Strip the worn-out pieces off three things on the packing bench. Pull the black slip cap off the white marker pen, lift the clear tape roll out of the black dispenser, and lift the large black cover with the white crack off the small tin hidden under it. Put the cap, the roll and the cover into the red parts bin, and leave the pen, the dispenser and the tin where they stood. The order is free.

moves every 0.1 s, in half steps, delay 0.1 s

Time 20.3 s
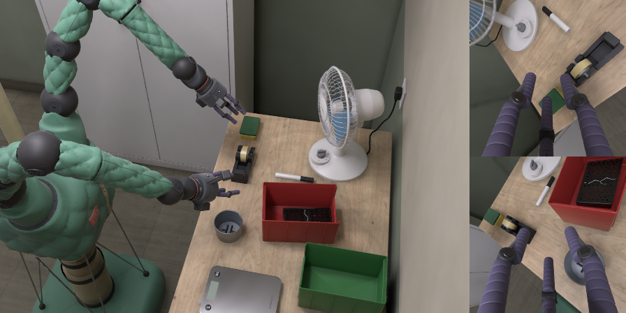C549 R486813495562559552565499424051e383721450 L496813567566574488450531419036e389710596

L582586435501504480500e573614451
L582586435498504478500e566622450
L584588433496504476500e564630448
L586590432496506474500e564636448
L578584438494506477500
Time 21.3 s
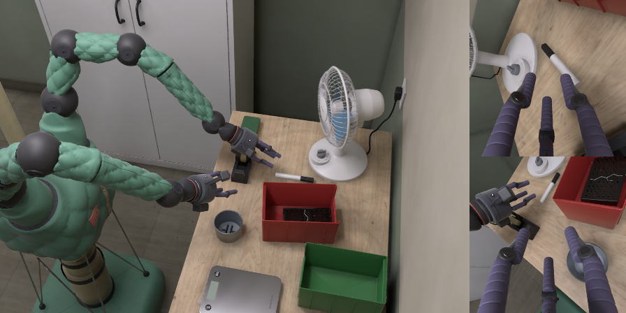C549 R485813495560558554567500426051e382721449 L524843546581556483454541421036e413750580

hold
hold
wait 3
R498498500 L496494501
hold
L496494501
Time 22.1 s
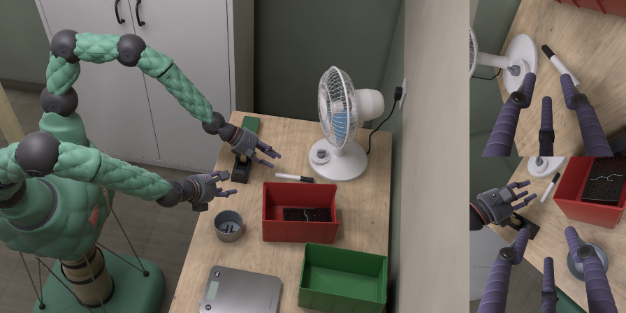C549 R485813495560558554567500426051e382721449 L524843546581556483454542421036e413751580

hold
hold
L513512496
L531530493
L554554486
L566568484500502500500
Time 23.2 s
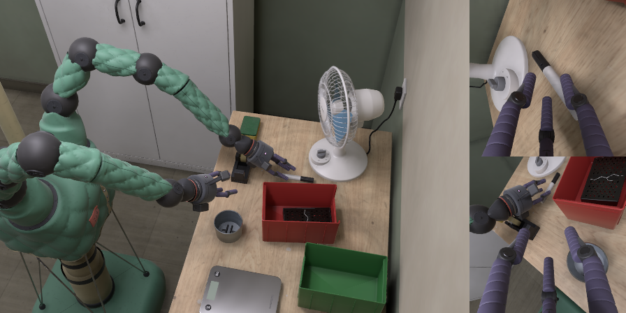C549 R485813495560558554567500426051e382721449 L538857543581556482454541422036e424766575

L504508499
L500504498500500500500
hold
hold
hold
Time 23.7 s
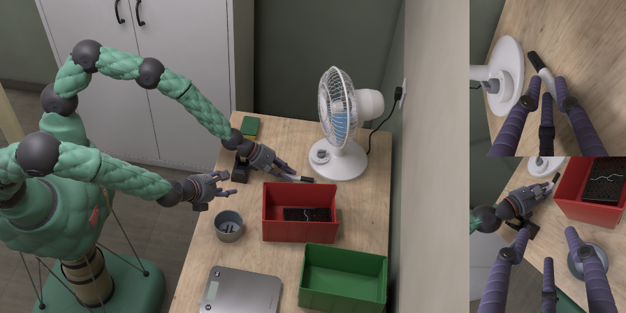C549 R485813495560558554567500426051e382721449 L539860543581556482454541422021e425769575

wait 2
L498494500
L498488500
L498470500
L498446500
L496418501
L490402500500502500500
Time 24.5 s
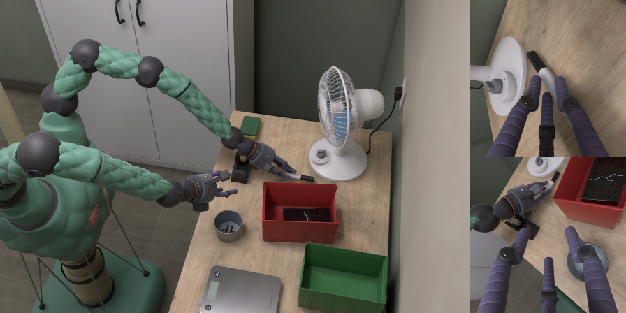C549 R485813495560558554567500426051e382721449 L539857543581556482454541422021e425767575

L469400499503508504500
L445406499507514507500
L414416497510522510500
L392426497513528514500
L380434497513532514500e409430526
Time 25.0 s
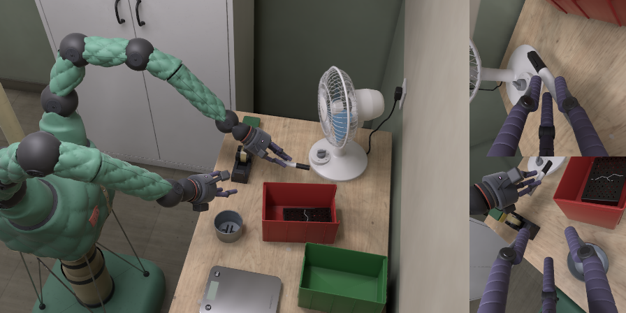C549 R485813496560558555567500426051e382721449 L533839542578558479448542426021e418751578

L375442495513534516500e403448523
L376446489510534512500
L377450479508536511500
L382456462501538506500
L387460445494538501500e407504502
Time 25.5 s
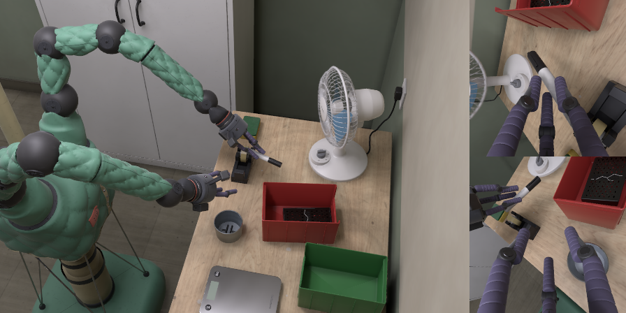C549 R485813496560558555567500426051e383721449 L509828541567567468430542442021e397740583

L396466425487540494500e415514499
L401470412480540489500e430520496
L414476412478538488500e446522495
L429480421480532489500e465514496
L452484443484522493500e481508497
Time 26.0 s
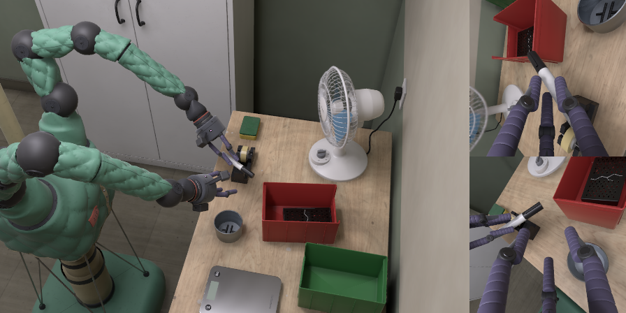C549 R485813495560558555567500426051e383721449 L489822527558562447419541458021e380741583

hold
hold
hold
hold
hold
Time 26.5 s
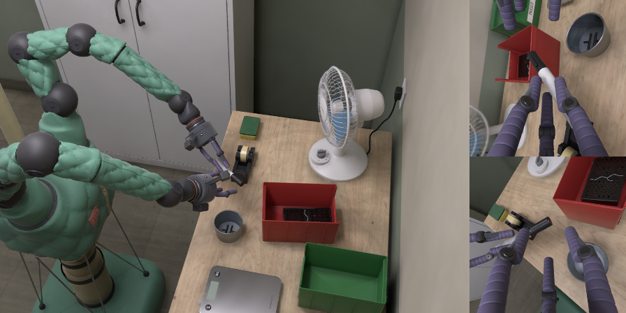C549 R485813495560558554567500426051e383721449 L483820520555556438416541464020e378742583

R508508511500502500500
R520520523
R533536537502504500500
R542542545
R540542544
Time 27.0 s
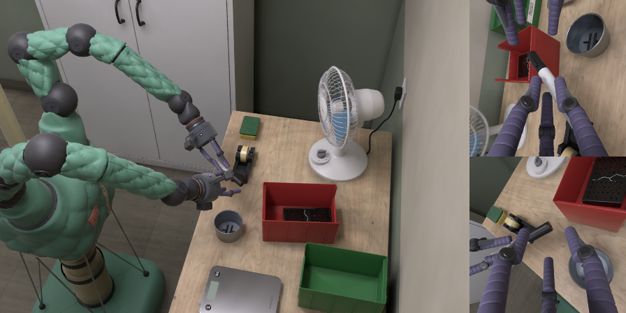C549 R489817499561558554566500425051e386723451 L483820520555556438416541464020e378742583

R537534536500502498500 L496496501
R527526528
R520518519500502498460
R512510512500502500460
R505506507500502500460
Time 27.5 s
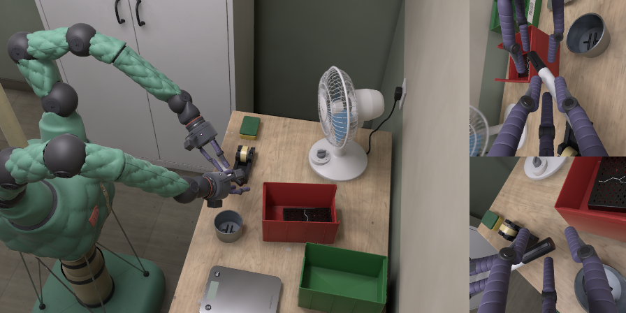C549 R495824505562558553565500424051e394730455 L483820520555556438416541464020e377742583

R503500504
hold
R498498500500500500460
R498498500500500500468
hold
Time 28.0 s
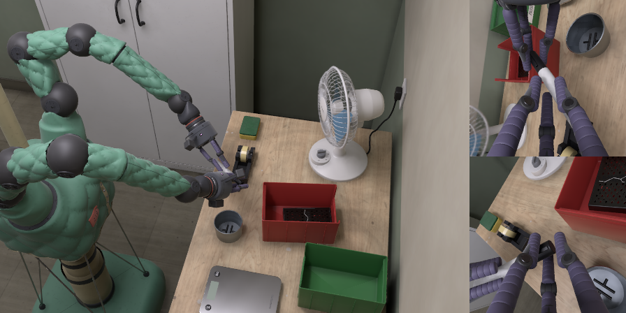C549 R496824506562558553565500424021e395731456 L483820520555556438416541464020e377742583

hold
R500496498 L496496501
R499496496 L494496503
R503498491 L491496506e507494503
R508498486 L488498510e501490506
R513498481 L482498515e499486508
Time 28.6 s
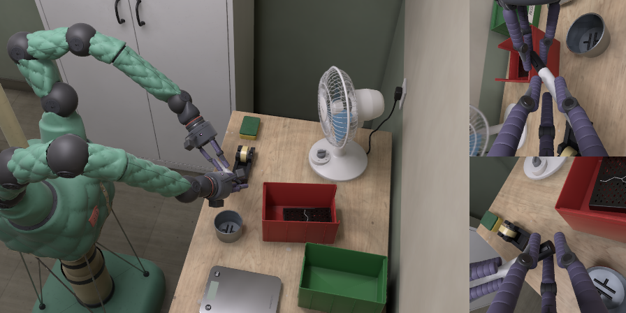C549 R496825506561558553565501424021e395731456 L483820520555556438417541463020e377742583

R515496479 L479496520e494484511
R513496481 L481496520e498484511
R513496481 L481496520e495488509
Le497490507
hold
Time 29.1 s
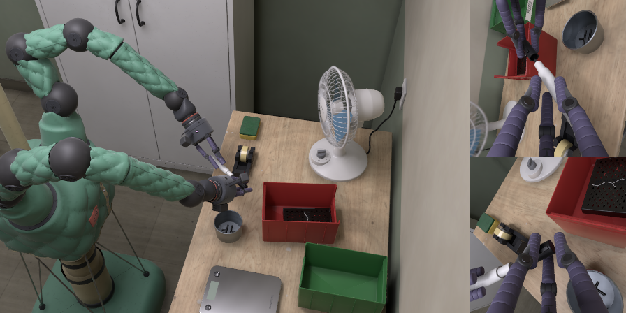C549 R500825502562558553565500424021e396732455 L480820524555556438416541463020e376739585

hold
L496498501
hold
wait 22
R514492485491496497500 L521506506500494498500e524504498
R532488472483492497500 L547514514500486498500e544506496
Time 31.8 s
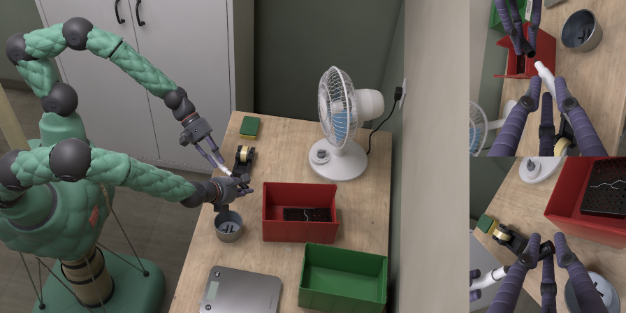C549 R500825502562558553565500424021e397733454 L479820525555556438416541464020e375738585

R555482454473488495500 L579528523500476500500e568514492
R569482443464484494500 L602538529500470500500e579526488
R574482445458484491500 L616542535502464500500e578546480
R573484453454486490500 L622544538502462498500e573562475
R566490470453490488500 L623544540502460498500
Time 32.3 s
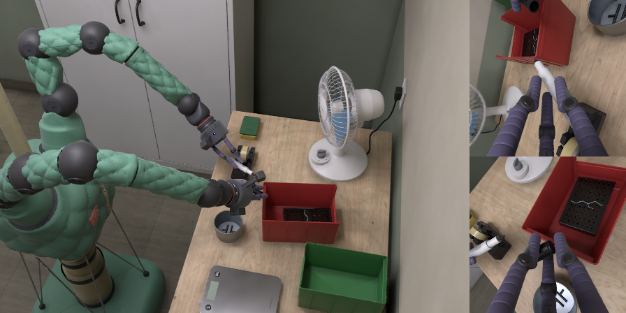C549 R512822493559566546572483432021e401735454 L497827530564556448424541450020e387741584

R560494485453492486500 L623544540502460498500
R557498498453492486500 L623544540500460498500
R556500505453492486500 L623542540500460498500
R554502507453492484500 L622542538500460498500
R554502509453492484500 L618546536502462498500
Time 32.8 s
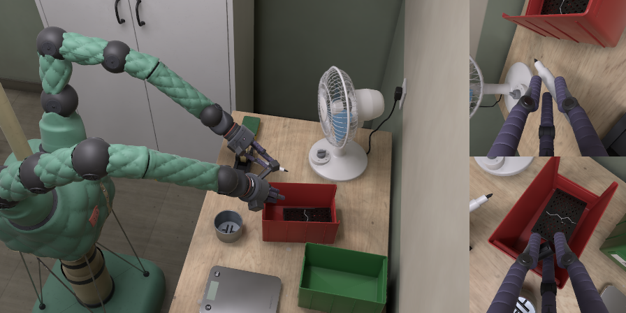C549 R524822491563573528573457447021e407739460 L522836537576556466439541432020e401755578

R554500509453492484500 L597560530502468498500
R552500509453492484500 L573574524502474498500
R546500506459494485500 L543588515
R538498506465496488500 L519590507
R525496502476498490500 L504574501
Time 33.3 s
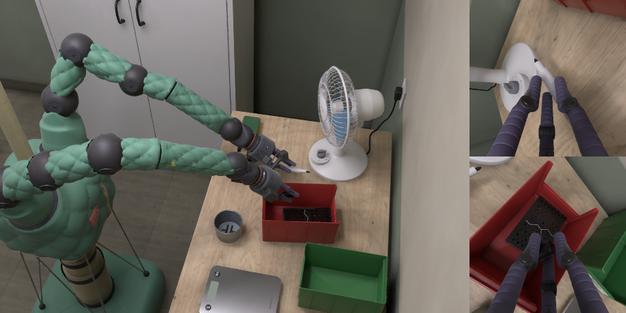C549 R535823493569572509570437467021e412745470 L539850543581556481452542423020e413773572

L498550500
L496528499
L496514499500500500513
R496496499500500500500 L498506498
hold
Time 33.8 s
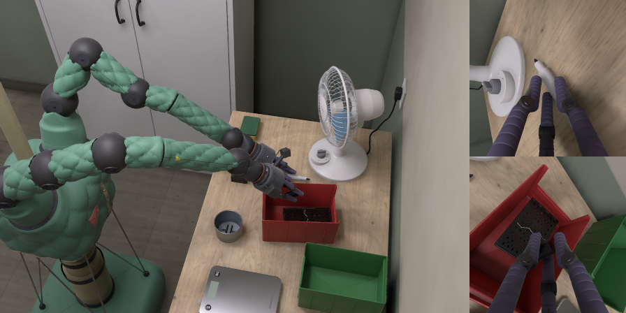C549 R537823493571570504568432473021e414748473 L539860543581556481453542422020e413785569

hold
hold
hold
hold
hold
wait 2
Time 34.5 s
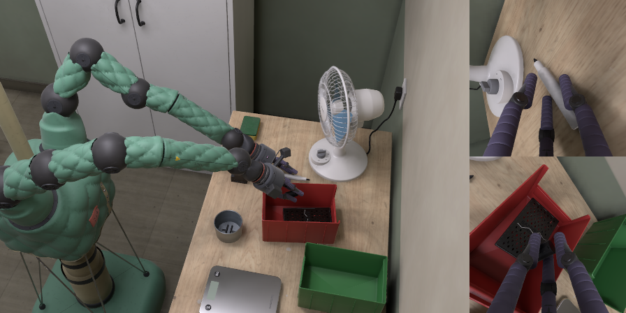C549 R537823493571570504568432473021e414748473 L539860543581556481453542422033e413785569

R493498497 L495496497
hold
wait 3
R506518497 L490474500
R517540495500498502500 L482452503
R531572493 L470422505
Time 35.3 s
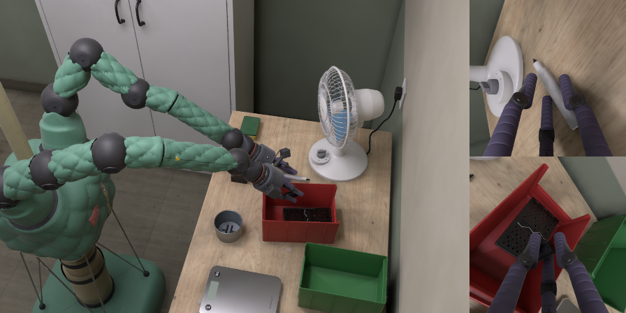C549 R537824493571570504568432473021e414748473 L539860543581556481453542422033e413785569

R539586491501498504500 L461410507500500500521
R533578494 L457418510
R524558496 L455438512502498500500
R513542496 L455458512
R510534496 L455464512
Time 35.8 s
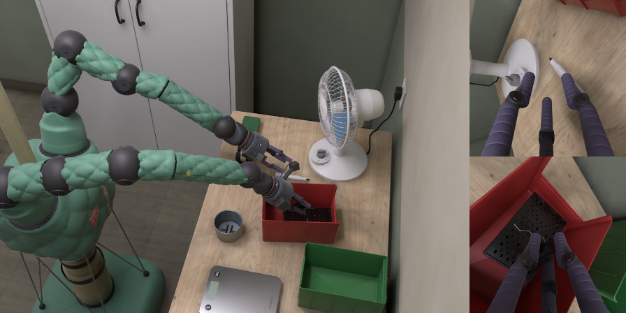C549 R544838492569572505571434473021e420764475 L533845544581555482454542422047e406772573

R510532496498500500500 L455468512502498500523
R506528497 L455468512504498499500
R502520498 L452470515
R500514498 L448468515
R496510499 L440478515502500500500
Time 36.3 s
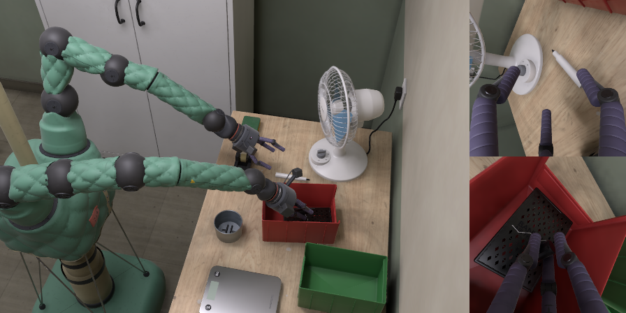C549 R547845491569572505571434474021e422772476 L525839547582556484455544422077e398765575

R496510499500500500515 L440476515502498500512
R496508499 L423482524502498502500
R496506499 L403480537
L386490554499498504500
L376506566497498509500
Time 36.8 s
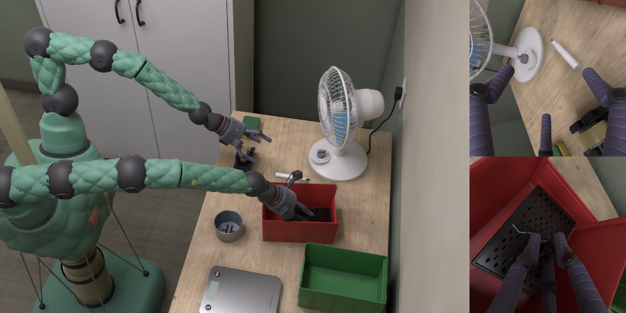C549 R547848491569573505571435474021e423774476 L513833552582555486456545422089e390754580

R496498499 L384516567495496509500e444446538
L399520558495496509500e461452533
L434508542
L462502525
L484498513
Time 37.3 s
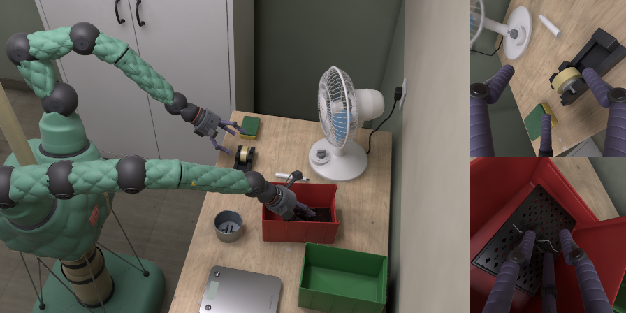C549 R547848491569573505571434474036e423774477 L492836563580559486456541420089e378743587

hold
hold
hold
hold
hold
L498496500
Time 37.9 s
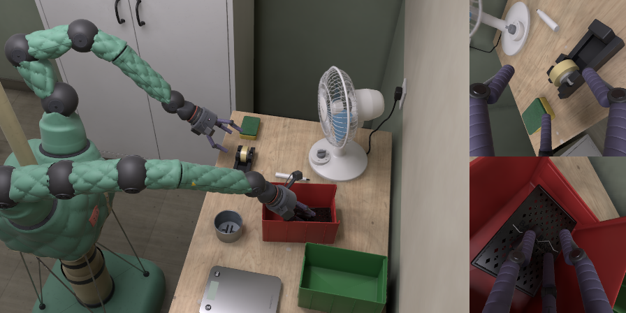C549 R547848491569572505571434474036e423774477 L490836565579559486456541420089e377742587

hold
hold
L498496500
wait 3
R487476498 L510510496e529504501
R476452500 L521524494498500500500e551508503
R458422501 L537542492e580516504
R440404502 L545552492e588526503
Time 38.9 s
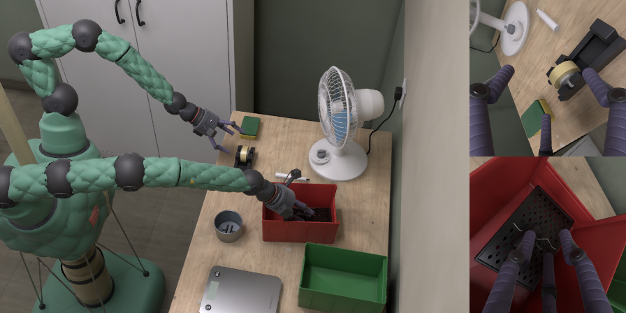C549 R545844491569572504571434474036e422771476 L492838565579559486456540420089e380742588

R421394502 L543552490e577534499
R408390498500498500512 L539544491
R399396481500494500500 L531536493
R396404463500490500527 L527530493
R395416443498488502500 L521522494
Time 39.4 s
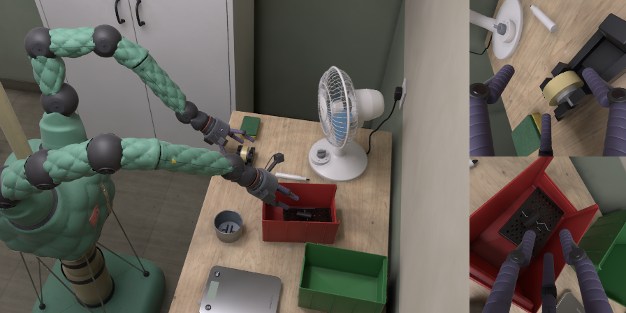C549 R530825490570572505570434475039e412746470 L501848564579559486456540420089e393748588

R394424429496484503534 L517516495500500500460
R393430419496482503500 L511510496500500500460
R392432415496482503518 L506506497500500500460
R393440411496484503500
R393446411498488500517 L500498498500500500460
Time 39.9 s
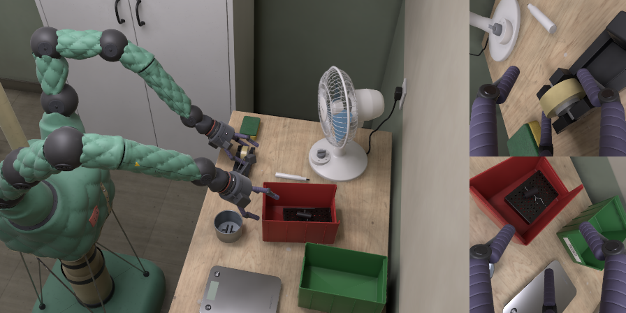C549 R510810476568572511573434484092e394726457 L504852563579559486455540420070e397751587

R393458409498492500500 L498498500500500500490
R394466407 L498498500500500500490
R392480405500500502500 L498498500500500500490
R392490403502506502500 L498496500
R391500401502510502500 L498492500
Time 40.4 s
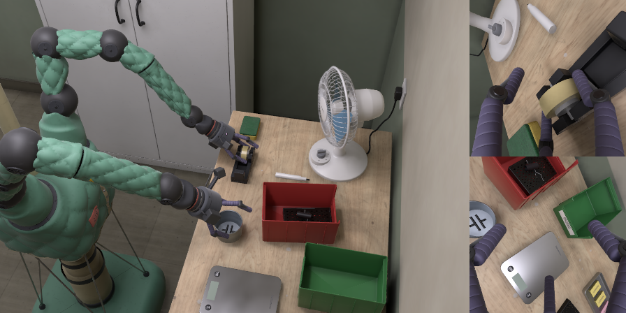C549 R490804458568572513573433487102e375715446 L504852563579559485455540420067e398751587

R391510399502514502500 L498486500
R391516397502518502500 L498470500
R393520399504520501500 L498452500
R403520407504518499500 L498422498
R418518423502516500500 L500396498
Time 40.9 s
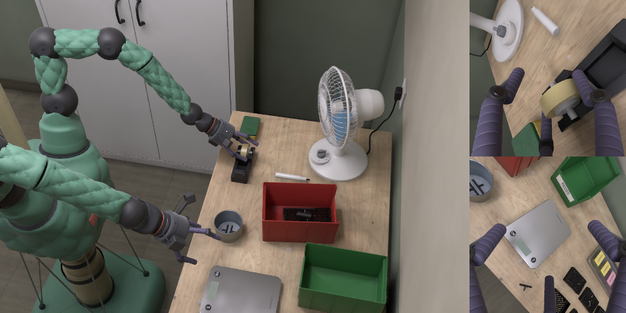C549 R470806439569572508572434478102e358710440 L504847563579559486455540420068e397750587

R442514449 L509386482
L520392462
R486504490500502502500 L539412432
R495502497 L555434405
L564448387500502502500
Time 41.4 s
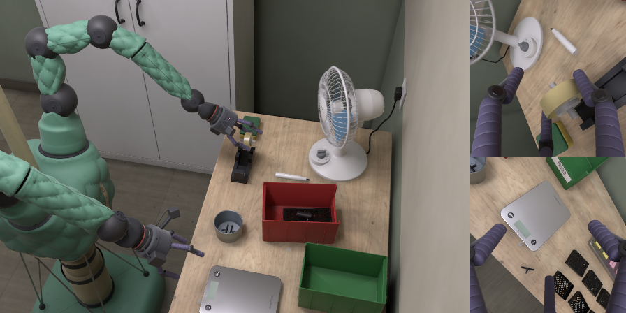C549 R461808431569572505570434474102e351710439 L508828556579559486455540420069e393738587

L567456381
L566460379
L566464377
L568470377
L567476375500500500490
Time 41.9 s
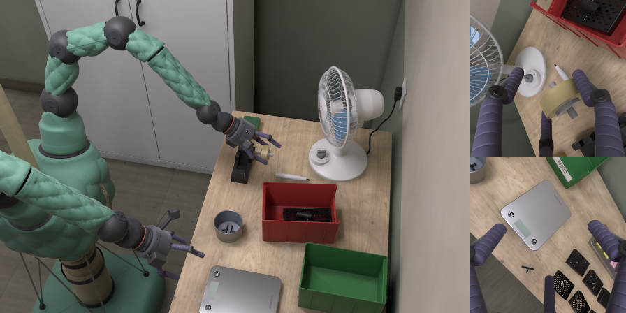C549 R461808431569572505571434474102e351710439 L522820533578560485455540420068e409733577

L567484373500500500490
L567490373500500500490
L567496373
L565498375
L558498388
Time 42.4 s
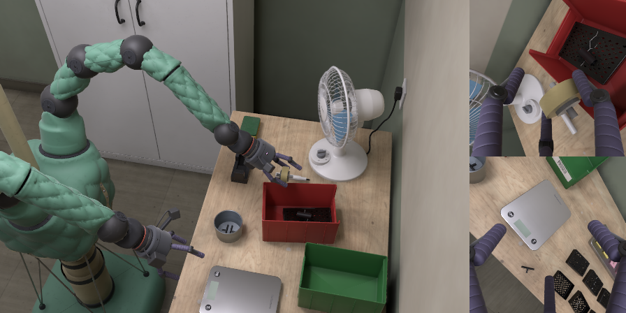C549 R461808431569572505571434474102e350710439 L536819508578561486454540420067e423738561

L549498406
L530496440498502498500
hold
L505494493
hold
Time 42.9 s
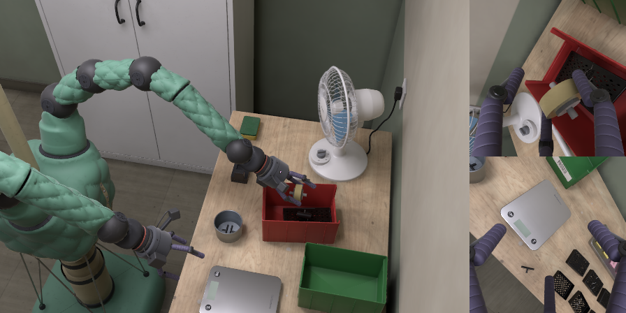C549 R461808431569572505571434473102e350710439 L543819493578561485454539420067e429746548

L500496502500500500500
hold
hold
hold
hold
hold
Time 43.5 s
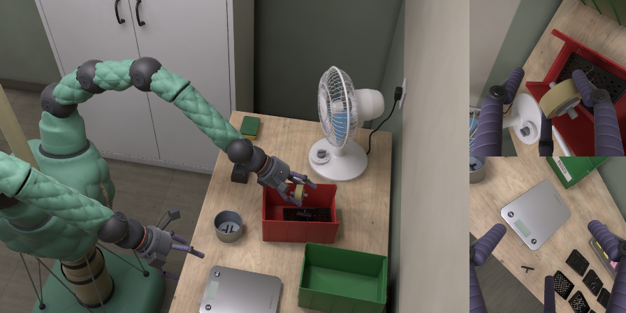C549 R461808431569572505571434473102e350710439 L544819492578561485454539421067e429747547

R499496504 L497498505
R501496506 L497498507
hold
hold
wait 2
L507520503
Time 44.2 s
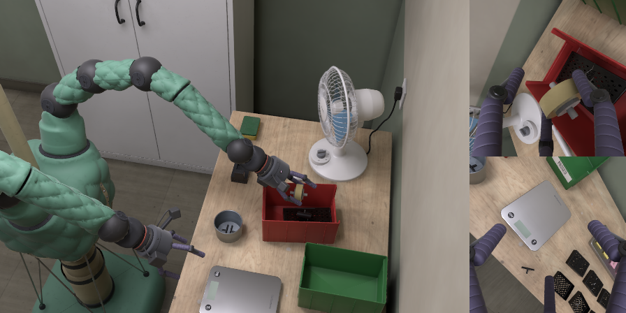C549 R461808431569572505571434474102e351710439 L544819493578561485454539420067e429747548

L519546503
L533580502
R498498502 L543600501
L545608500502498500500
L538602499
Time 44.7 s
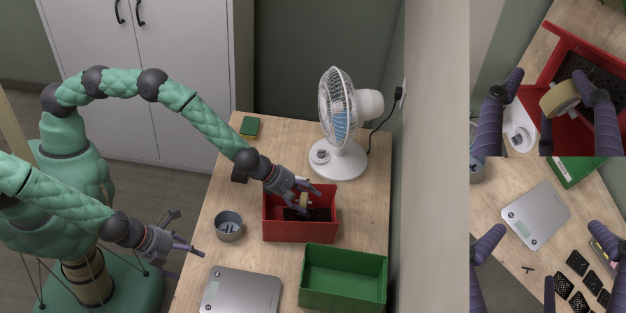C549 R461808431569572505571434474102e351710439 L549832493577562485454539420067e433756545

L527582501
L513558502500500498515
L503534504
L497524505
hold
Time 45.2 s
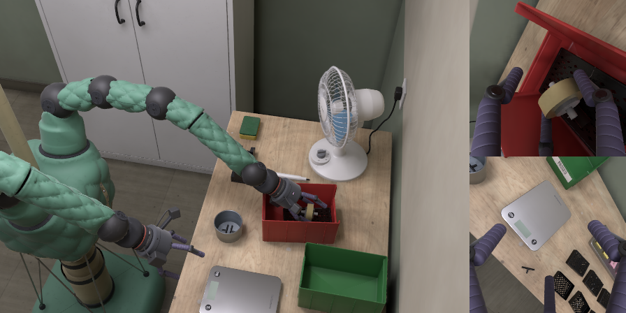C549 R461808431569572505571434474102e350710439 L554846492578561486454540420076e437771542

hold
hold
hold
hold
hold
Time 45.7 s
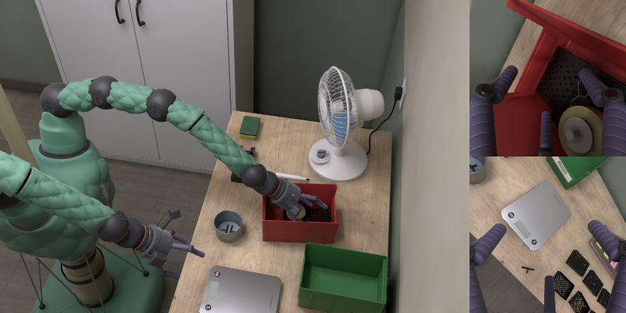C549 R461808431569572505571434474102e350710439 L554847493578561486454540420082e437772542

hold
hold
hold
hold
hold
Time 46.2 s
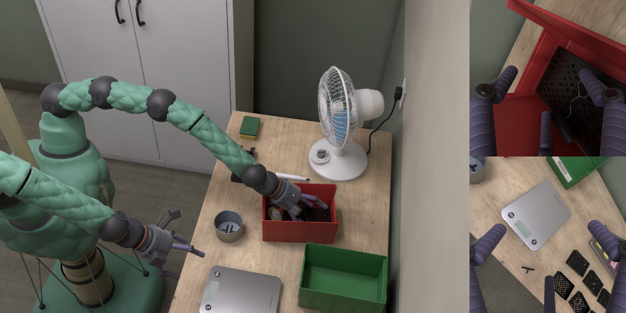C549 R461808431569572505571434474102e351710439 L554847493578561486454540420082e437772542

hold
hold
hold
hold
L486478502
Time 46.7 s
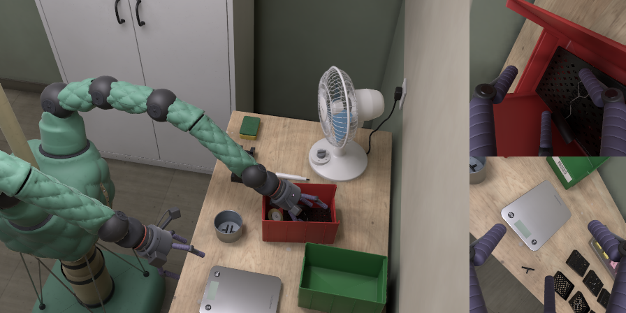C549 R461808431569572505571434474102e351710439 L554847493578561486454540420082e437772542

L472456505
L452426506
L434406507
L418394508
L408390508500500500507
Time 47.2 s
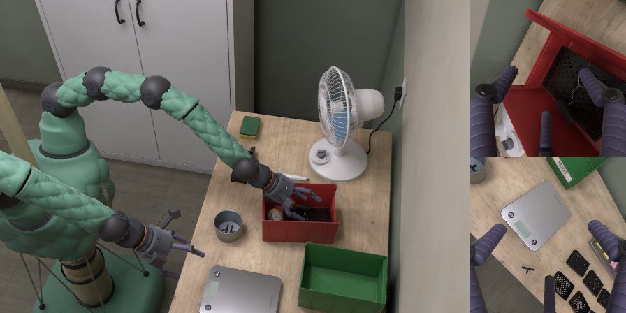C549 R461808431569572505571435474102e350710439 L547836493578561486454540420082e434762544

L396398510
L386406510500500500515
L376416511
L372422510500500502520
L384432510
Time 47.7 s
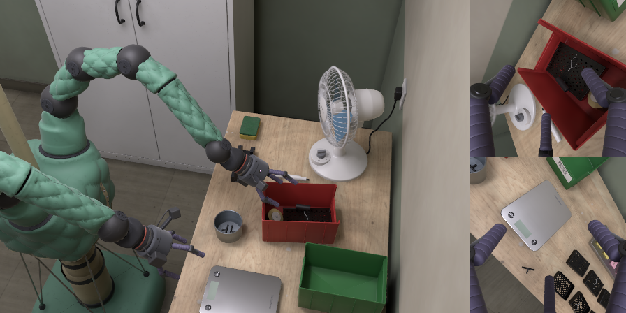C549 R461808431569572505571435474102e351710439 L527817494579560485455540420095e421739551

L402446509
L434464507
hold
L484492503
hold
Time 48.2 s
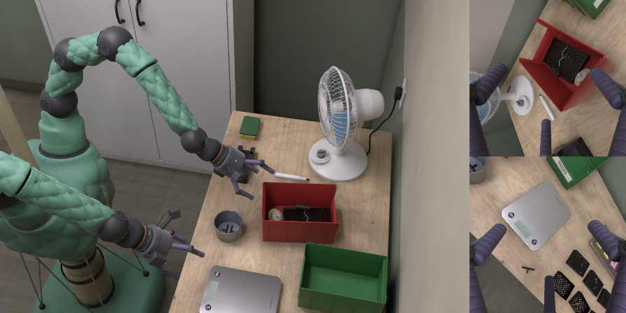C549 R461808431569572505571434474102e351710439 L512809495578561486454540421102e410727557

hold
hold
hold
hold
hold
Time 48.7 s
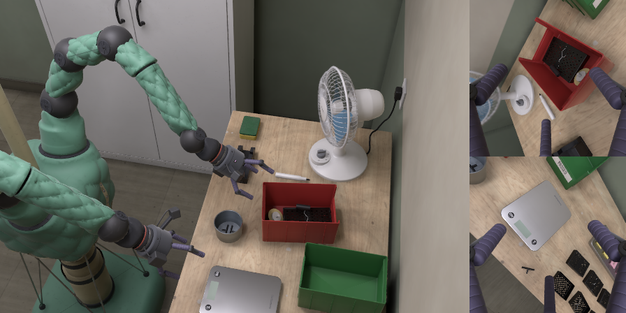C549 R461808431569572505571434474102e351710439 L511809495578561486454540421102e410726557

hold
hold
hold
hold
hold
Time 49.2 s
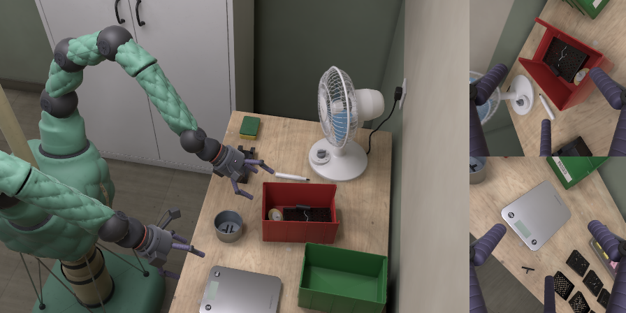C549 R461808431569572505571434474102e351710439 L511809495578561486454540421102e410726557

done
